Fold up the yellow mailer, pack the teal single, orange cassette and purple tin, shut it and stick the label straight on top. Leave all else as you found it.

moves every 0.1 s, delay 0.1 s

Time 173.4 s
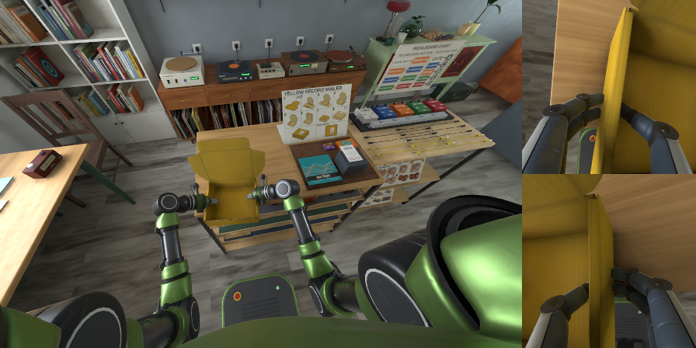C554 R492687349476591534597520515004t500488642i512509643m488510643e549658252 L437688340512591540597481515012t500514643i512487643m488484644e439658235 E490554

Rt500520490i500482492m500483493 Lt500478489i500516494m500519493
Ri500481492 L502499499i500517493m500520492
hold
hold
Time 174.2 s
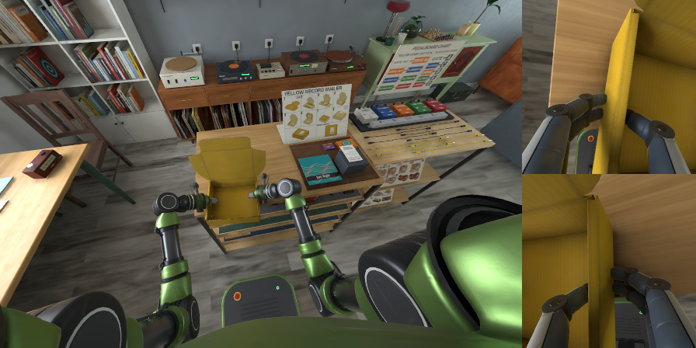C554 R494687352475591534597520516004t500488642i512509644m488510644e548658256 L438687342512591540597480517004t500510642i512490643m488487644e439658237 E490554

R517499538500494500500 L523500527500494499500
R521499545500493500500 L527499532500493499500
R522499548500492501500 L530499535501492500500
R523499549500492501500 L531498536501492500500
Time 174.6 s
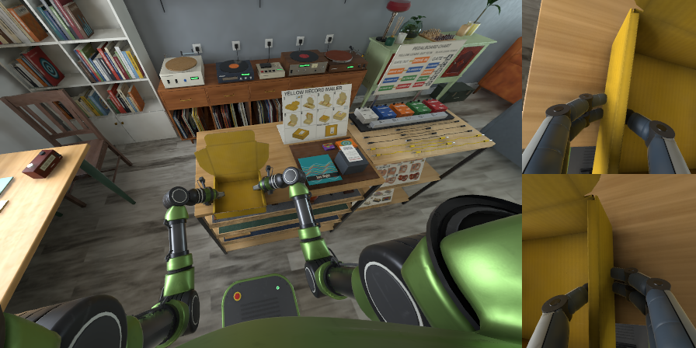C554 R500688366473591532595520523004t500488642i512509644m488510644e546656270 L445688352509591540595480524004t500510642i512490643m488487644e439657243 E490554

R523498549500492500500 L531498535501492499500
R522498548500492500500 L530498534501493499500
R519499543501493497500 L528499532500493502500
R516499536502494494500 L525499528499494505500
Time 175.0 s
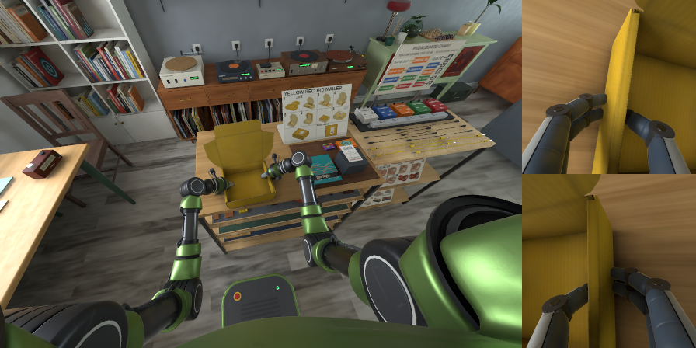C554 R508687383470591529593520532004t500488642i512509644m488510644e547650288 L455688364505591541592480532004t500510642i512490643m488487644e440656252 E490554

R511500527504495489500 L521500522497496510500
R506500518506496485500 L517501515495497514500
R501501508507498483500 L511502509494498517500
R498502502507499482500t500519490i500480489 L507502504494499517500
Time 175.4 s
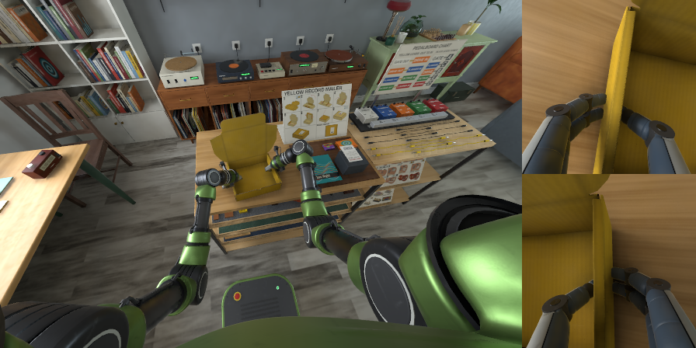C554 R513688393481592533593506537003t500489642i512510644m488509644e545647295 L461688371491593536592494538004t500509641i512489644m488487644e443653261 E490554

R496501499506499485500 L505502501495500515500t500483492i500518491
R496501498505499489500 L503502500496500511500
R497501499503500494500t500517491i500477488 L503502500497500506500
R498501499501500497500 L502502500t500485493i500521490m500520491
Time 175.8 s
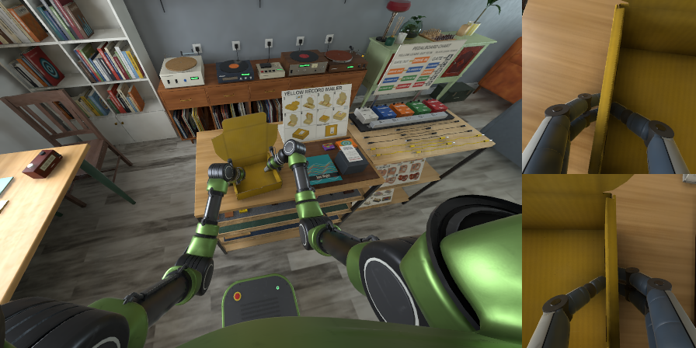C554 R513688394496592540592488537003t500490642i512511645m488509644e543648293 L462688372475592531592512538003t500508641i512488644m488487644e446652265 E490554

hold
hold
Rt500512494i500482491m500487494 Lt500489495i500516492m500516493
Rt500504498i500493497m500495498 Lt500496499i500506498m500506498
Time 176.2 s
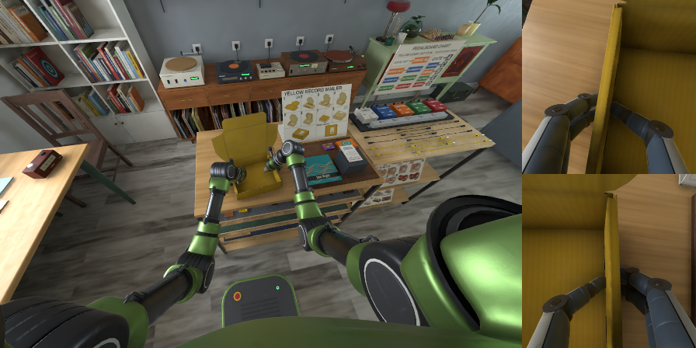C554 R513688394498592540592486537003t500490641i512511645m488509644e543648294 L462688372474592530591514538003t500508641i512488644m488487644e446652266 E490554

Rt500499500i500501500m500501500 Lt500501500i500499500m500499500
Rt500498500i500502500m500502500 Lt500502500i500498500m500498500
Rt500497500i500503500m500503500 Lt500504500i500498500m500497500
Rt500496500i500503500m500503500 Lt500504500i500497500m500497500
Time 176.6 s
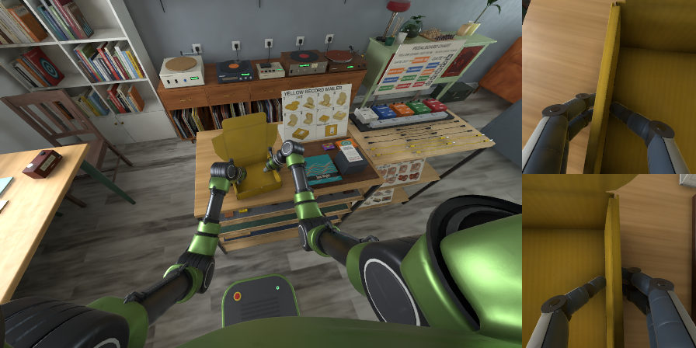C554 R512688394498592540592486537009t500488642i512515645m488512645e543648293 L462689372474592530591514538009t500510641i512484645m488484645e446652265 E490554

Rt500490503i500507501m500510501 Lt500510503i500494501m500494501
Ri500507501 Lt500510503i500493501m500494501
Rt500492503 Lt500510503i500495501m500496501
Rt500493503m500504501 Lt500509503
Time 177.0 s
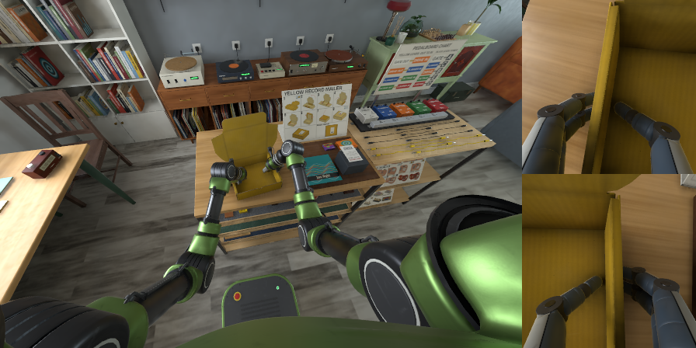C554 R512688393498592540592486538023t500481644i512521646m488521646e543648293 L462689372474592530591514538023t500518643i512478646m488478646e446652265 E490554

Rt500493503 Lt500509503i500499501
Rt500493502 Lt500509503
R500501499t500492502 L500501500t500510503
R499496499t500492502 L500496500
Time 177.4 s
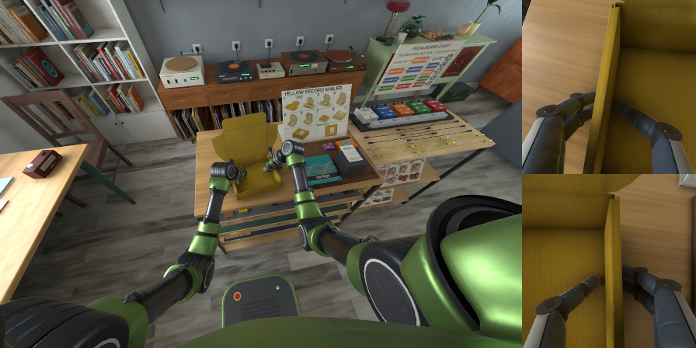C554 R512688394497592540592486537027t500478645i512522646m488523647e543648294 L462688373474592530591513538027t500521645i512477647m488478646e446652266 E490554

R499489499t500492502 L500489499t500510502
R499474498498500502500 L501475500500501497500m500499501
R498460497496500506500t500501499 L502461500501501492500t500499500
R497453494490501514500t500504499 L503453500502503483500t500495499
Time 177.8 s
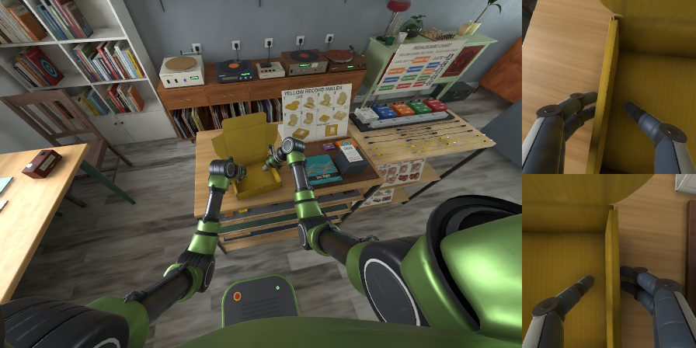C554 R512681393495592538592490538034t500471647i512522646m488523647e543647294 L462681372478593530592510537036t500530647i512477647m488477647e446651266 E490554

R494455492484501522500 L505455500502504474500t500494499
R493465491480501527500t500503499 L506465501503505467500
R493477491479501528500 L507477502503505465500
R493493491481501526500 L507493502503504468500
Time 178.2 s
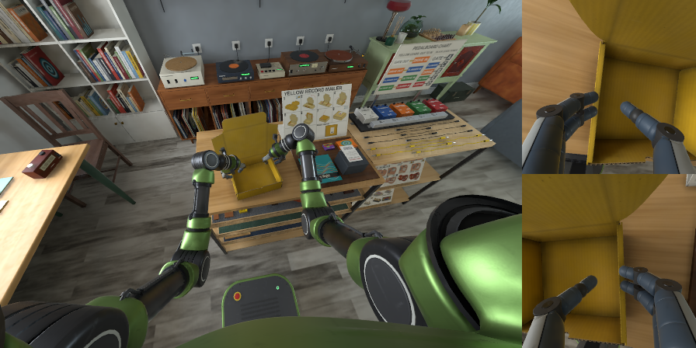C554 R509668390468593518590524535030t500476645i512522646m488523647e547643302 L466668373513593534591476532031t500524646i512477647m488477647e441651268 E490554

R495505492484501522500 L505505501502503473500
R497512494490501514500 L503513500501502483500
R498514497 L501515499
R499513498 L501513499
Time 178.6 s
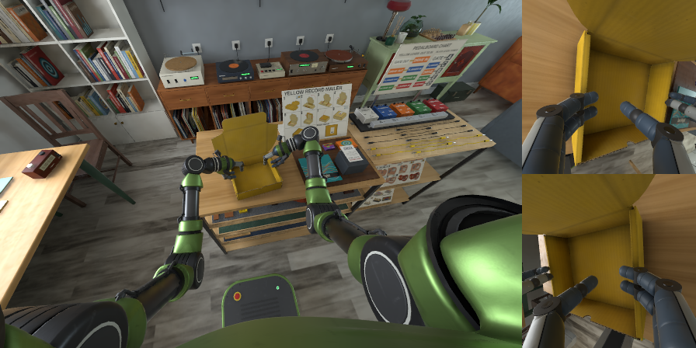C554 R507670387450587505584547529029t500476645i512522646m488523647e549642304 L468671374536587534584453529030t500524646i512477647m488478647e438652265 E490554

R500512499 L500512499m500499500
R500512499 L500513499500500500500
R500512499m500506502 L500513500m500494502
R499512499i500502501m500509503 L501512500m500491502
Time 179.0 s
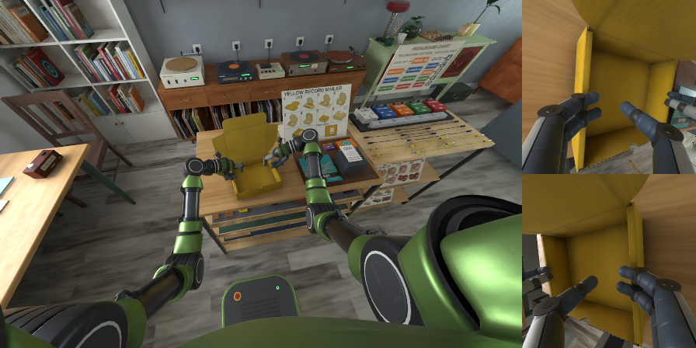C554 R507672389451587506584546529025t500476645i512520646m488516644e549642305 L467672375536586535584453528025t500524646i512480646m488485644e438652267 E490554

Rm500511503 Li500497501m500489503
Rm500513504 Li500496501m500487504
Ri500505501m500514504 Li500495501m500485504
Ri500505502m500516505 Li500494502m500484505
Ri500506502m500517505 Lm500482505
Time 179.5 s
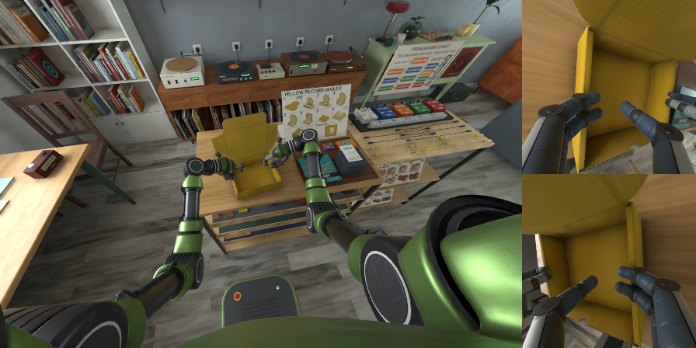C554 R507672389451587506584546529025t500476645i512520646m488515644e549641306 L467672375536586535584454529025t500524646i512480646m488484644e438652267 E490554

Rm500519505 Li500493502m500481505
Rm500520504 Lm500480505
R499510499i500506501m500521504 Li500493501m500479504
R499505499m500522504e500497498 L501506500m500478504e500497497
